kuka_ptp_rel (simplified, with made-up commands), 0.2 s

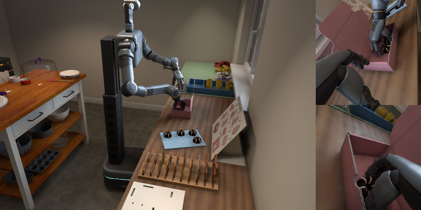R joints 6 40 -44 107 36 -45 0, 462 -113 23, -4 4 -100, 70 72 -1, 57, tips 17 10 124, 27 83 124, 6 84 125, -13 40 66. L joints 10 50 -43 128 41 -58 4, 437 90 143, -1 0 -100, -58 82 0, 96, tips 16 13 122, 29 -105 124, 6 -107 125, -13 -40 67. Torso joints 841. Base. Camera 449 -1839 891, -8 90 -44, 99 10 2

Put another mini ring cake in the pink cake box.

R: PTP_REL {A1 0.21, A2 2.15, A3 1.71, A4 5.42, A5 0.81, A6 -3.95, A7 2.11}
L: GRIP(95.6)
